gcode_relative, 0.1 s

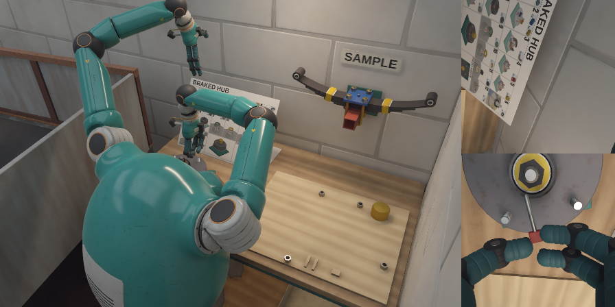R 305 207 176, 1 -1 -100, 93 38 0, 4, tips 0 -13 129, 12 10 131, -12 6 129. L 517 356 438, 48 10 -87, 76 44 47, 126, tips 0 86 138, 12 -85 140, -12 -86 139. Base. Camera -404 -648 1010, 57 55 -61, 67 -74 -4

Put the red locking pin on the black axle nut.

T1 G91 G1 X0.3 Y2.9 Z-2.6 A0.0 B-0.2 C0.1 S0.0
T1 M100 (index) 0.0 -1.6 -0.6
